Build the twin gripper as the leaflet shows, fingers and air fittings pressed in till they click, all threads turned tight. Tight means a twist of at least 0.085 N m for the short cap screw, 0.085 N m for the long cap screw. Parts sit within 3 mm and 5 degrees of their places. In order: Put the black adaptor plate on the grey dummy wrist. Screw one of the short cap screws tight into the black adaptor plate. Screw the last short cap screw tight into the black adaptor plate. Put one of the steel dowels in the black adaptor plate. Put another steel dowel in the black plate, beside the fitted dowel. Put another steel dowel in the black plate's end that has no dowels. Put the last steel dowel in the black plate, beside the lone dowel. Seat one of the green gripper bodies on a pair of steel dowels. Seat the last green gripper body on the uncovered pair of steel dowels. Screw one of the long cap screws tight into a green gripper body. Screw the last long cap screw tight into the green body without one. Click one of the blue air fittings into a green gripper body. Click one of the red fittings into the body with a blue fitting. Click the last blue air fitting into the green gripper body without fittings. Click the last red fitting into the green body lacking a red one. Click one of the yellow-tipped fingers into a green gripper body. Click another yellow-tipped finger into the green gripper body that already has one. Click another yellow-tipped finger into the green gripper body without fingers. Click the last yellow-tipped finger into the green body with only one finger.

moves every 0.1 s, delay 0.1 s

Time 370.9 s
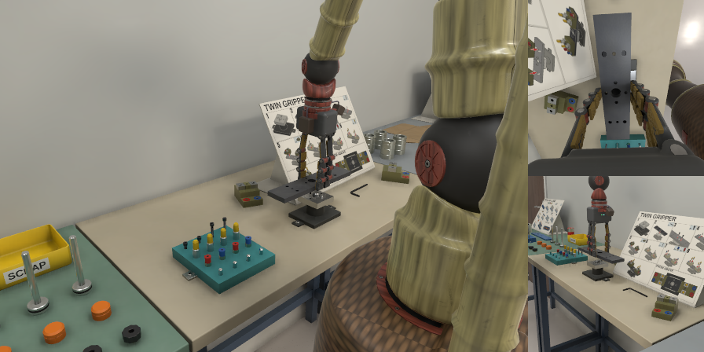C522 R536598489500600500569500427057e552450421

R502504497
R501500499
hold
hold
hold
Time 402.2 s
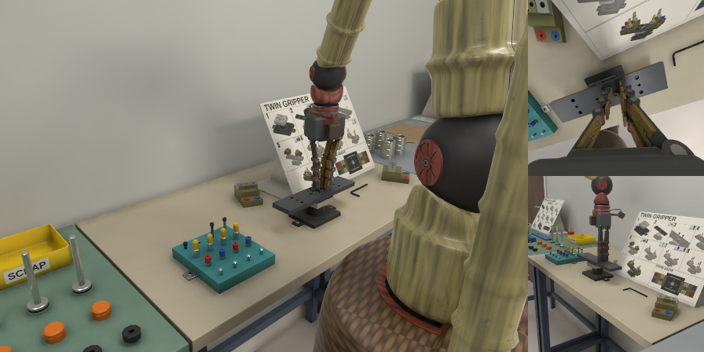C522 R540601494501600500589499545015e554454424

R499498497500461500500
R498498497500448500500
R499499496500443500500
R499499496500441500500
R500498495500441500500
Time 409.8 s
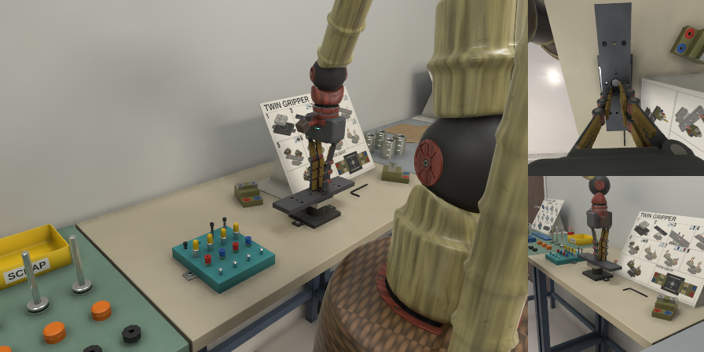C522 R540601491500600500417500556015e554453423

R503499498500440500500
R504499499500440500500
R504498499500441499500
R503498500500441499500
R502498501500440499500
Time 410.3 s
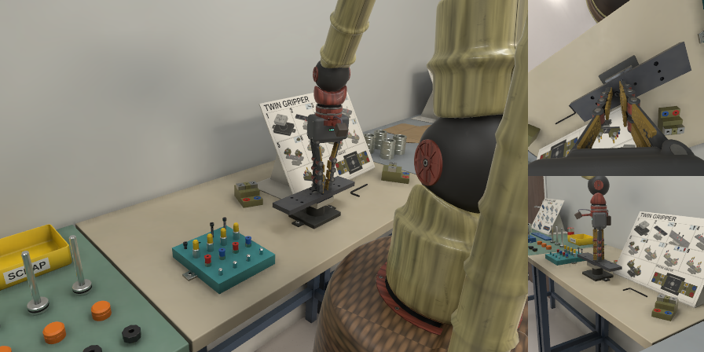C522 R542601491500600500412500452015e555453423

R502498501500440500500
R502498501500441500500
R501498502500441500500
R500498502500441499500
R499498502500441499500
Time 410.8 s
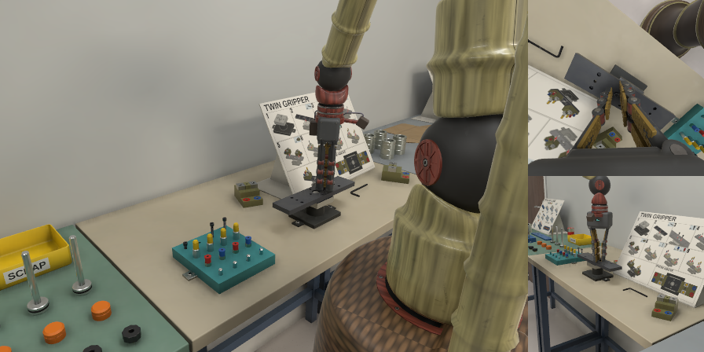C522 R543601493500600500503500400015e555454424

R499498502500440500500
R499498502500443500484
R499498500501460500500
R499498499501479500500
hold
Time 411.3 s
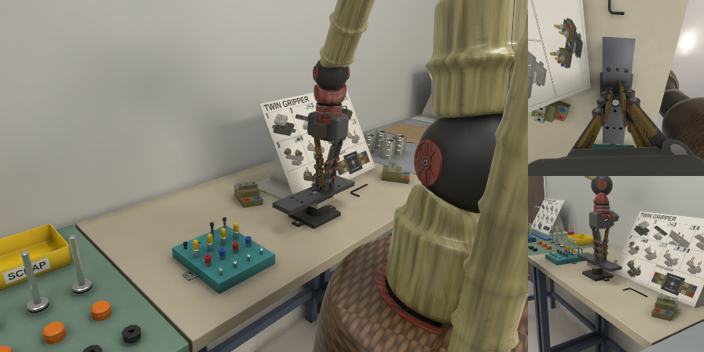C522 R542601494500600500580500440015e555454424

R500498499500498500500
hold
hold
hold
hold
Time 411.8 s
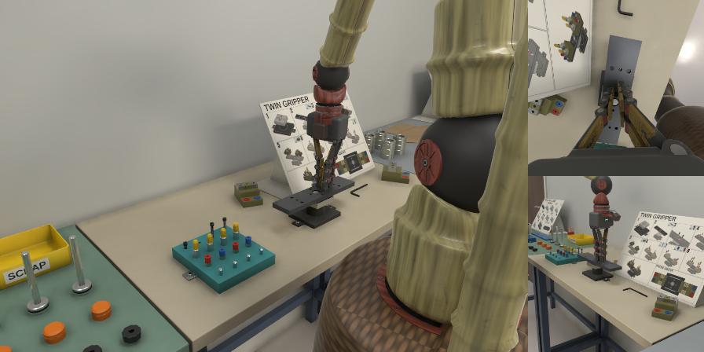C522 R542601494500600500583500444008e555454424

R501498498500518500500
R502499497500537500500
R502498497500548500500
R502498496500553500500
R501498496500555501500
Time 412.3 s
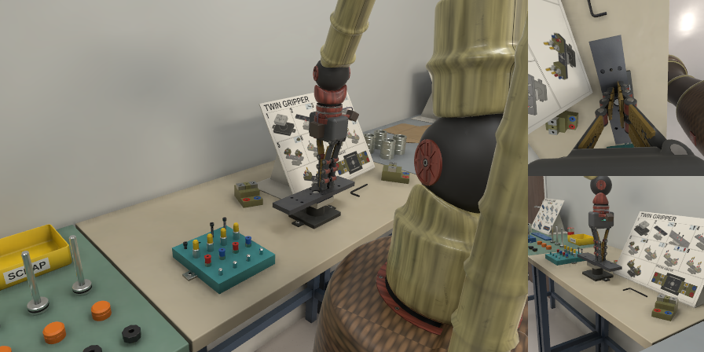C522 R542601493501600500541500409007e555454424

R501499496501555501500
R500499496501555500500
R500498496500555500500
R499498497500555501500
R499498497500555501500
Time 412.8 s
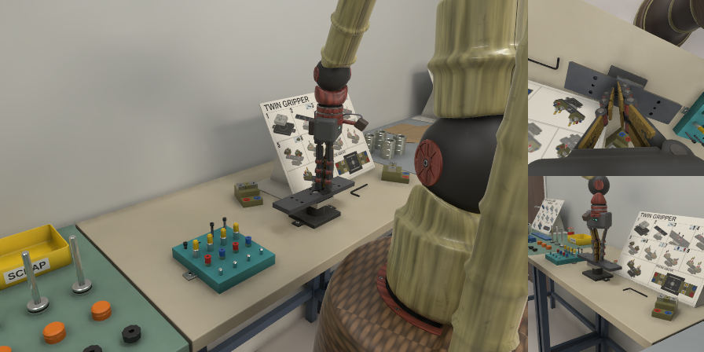C522 R542601491501600500437500423007e555453423

R498498498500555501500
R498498498500555500500
R498498499500555500500
R498499500501555501500
R498499500501556501500
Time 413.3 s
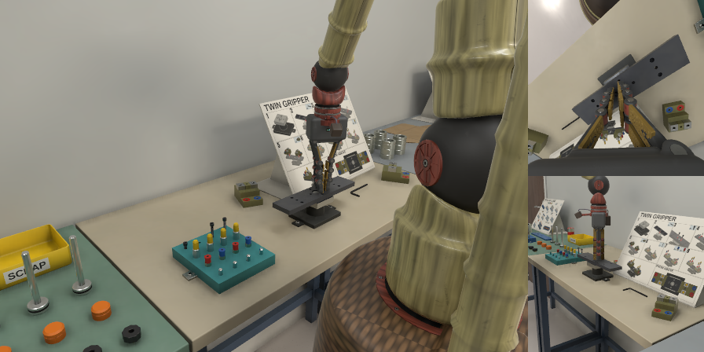C522 R541601491501600499400501503007e554454423

R499499501501556500500
R499499501501555500500
R500498501501555500500
R500498502501555501500
R501499502501555501500
